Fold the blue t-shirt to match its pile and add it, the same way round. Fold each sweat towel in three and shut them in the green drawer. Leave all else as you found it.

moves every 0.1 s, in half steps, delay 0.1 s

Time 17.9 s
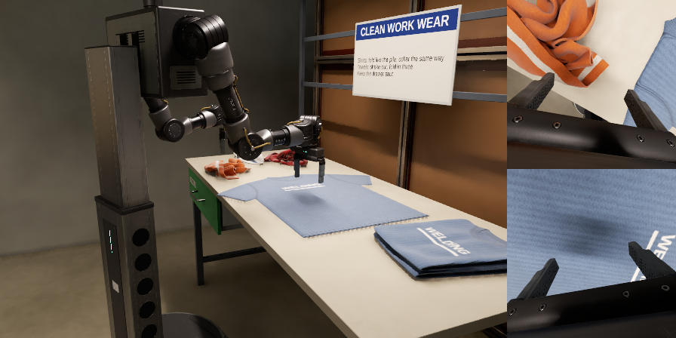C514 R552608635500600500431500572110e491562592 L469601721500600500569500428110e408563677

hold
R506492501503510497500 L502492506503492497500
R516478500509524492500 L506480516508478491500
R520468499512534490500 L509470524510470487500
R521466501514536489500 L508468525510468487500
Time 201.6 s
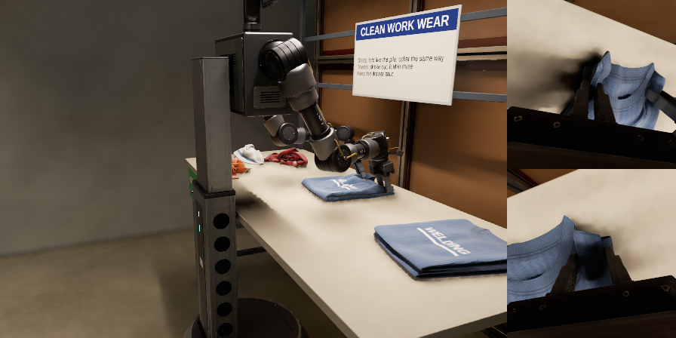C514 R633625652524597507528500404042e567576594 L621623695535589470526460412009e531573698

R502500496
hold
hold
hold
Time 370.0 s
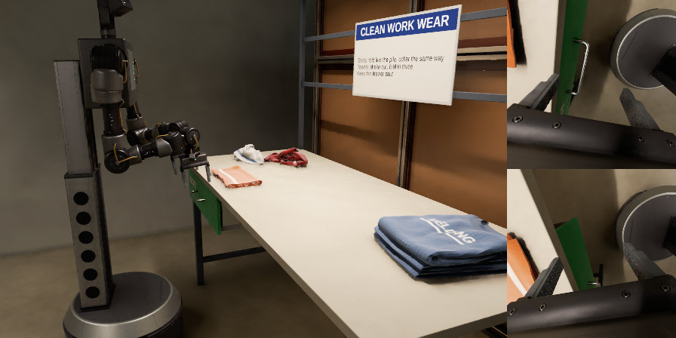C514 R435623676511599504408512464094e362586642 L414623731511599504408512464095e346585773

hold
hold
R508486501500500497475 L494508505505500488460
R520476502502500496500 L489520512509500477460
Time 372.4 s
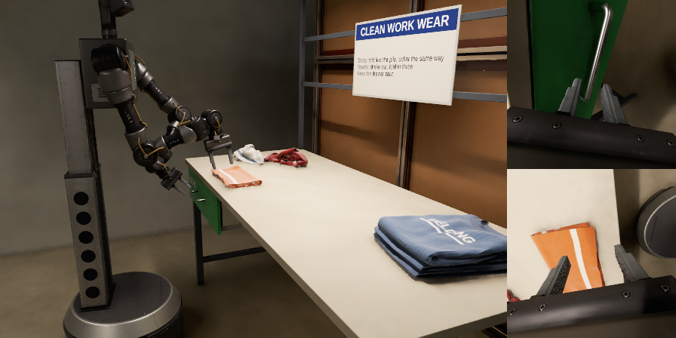C514 R463604681519598508409520464069e386582653 L411652746567569526435572475032e398561783

hold
hold
hold
L509510505
L520522509
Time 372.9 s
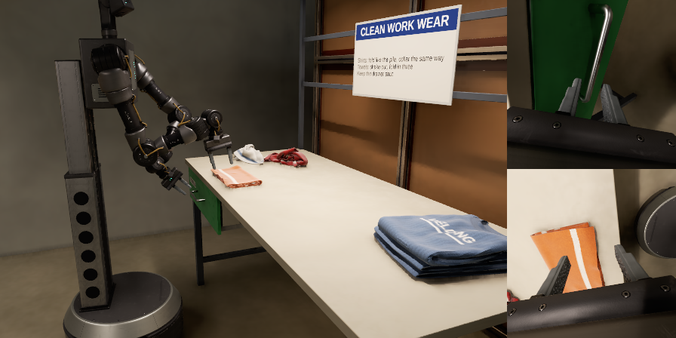C514 R463604681519598508409520464069e386582653 L411652746567569526435572475032e398561783

L527528511
L526528510498498501500
L525526511
L522524511
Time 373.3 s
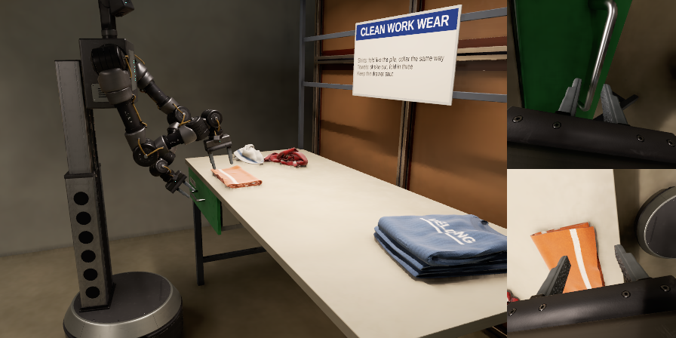C514 R463604681519598508409520464069e386582653 L416657748567570526435572475032e397562783

L515516506
hold
L500500500
hold
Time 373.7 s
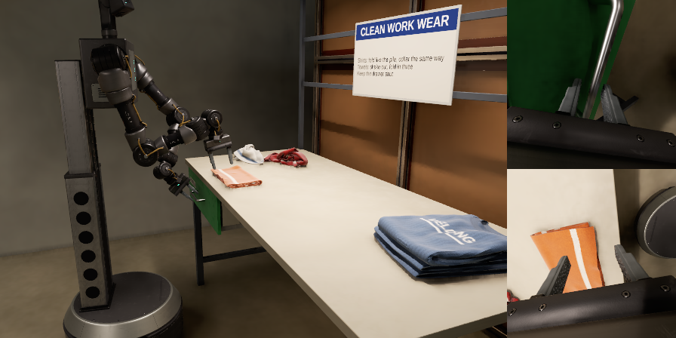C514 R463604681519598508409520464069e386582653 L419661749566570526435572474032e396563782

hold
hold
L500500500500500500468
hold
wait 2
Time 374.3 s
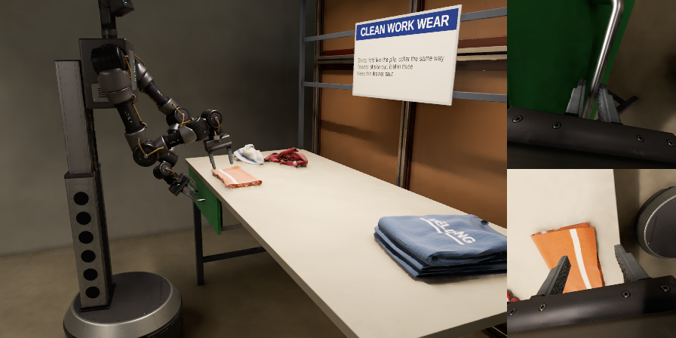C514 R463604681519598508409520464069e386582653 L419661749566570526435571474013e396563783

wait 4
L500498500
L496498498
L492498496
L488498495
L484498493
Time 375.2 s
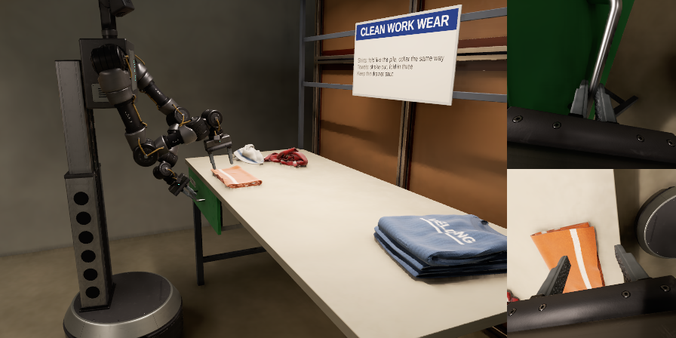C514 R463604681518598508409520464069e386582653 L419661749566570526435571474012e396563782

L480498491
L477498491
L477498491
L481498493
